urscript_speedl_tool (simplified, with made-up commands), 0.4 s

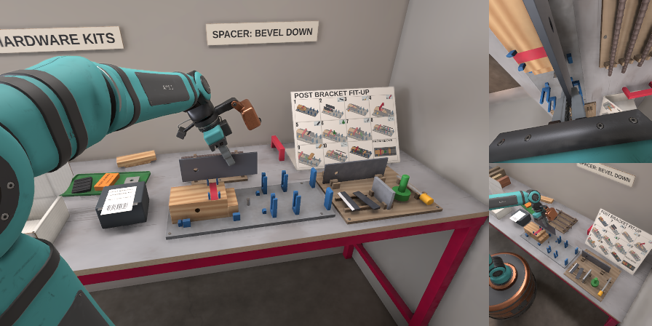R -50 374 690, 40 91 7, -17 0 99, 6. Camera 510, -1 49 87, 100 2 0

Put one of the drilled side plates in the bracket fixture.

speedl(in_tool([0.005, 0.002, 0.008, 0.00, 0.00, 0.00]), a=5)
rq_move(254)
